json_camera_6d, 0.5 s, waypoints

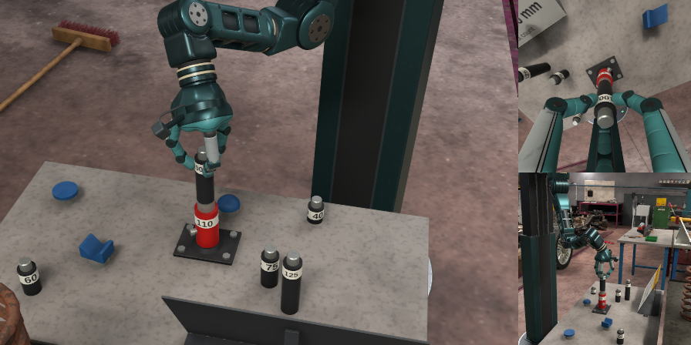R -94 -16 1144, -2 77 64, -37 -60 71, 24, tips 0 -19 151, 18 10 151, -19 11 151. Base. Camera 924, 2 -77 -64
{"arm": {"position": [-0.094, -0.016, 1.144], "rotation": [-0.928, 0.227, -0.295, -0.372, -0.598, 0.710], "gripper": 0.024, "thumb": [0.000, -0.019, 0.151], "index": [0.018, 0.010, 0.151], "middle": [-0.019, 0.011, 0.151]}, "base": [0.000, 0.000, 0.000]}

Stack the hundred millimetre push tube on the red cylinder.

{"arm": {"position": [-0.093, -0.012, 1.148], "rotation": [-0.931, 0.224, -0.288, -0.365, -0.599, 0.713], "gripper": 0.010, "thumb": [0.000, -0.018, 0.150], "index": [0.017, 0.010, 0.151], "middle": [-0.018, 0.011, 0.151]}, "base": [0.000, 0.000, 0.000]}
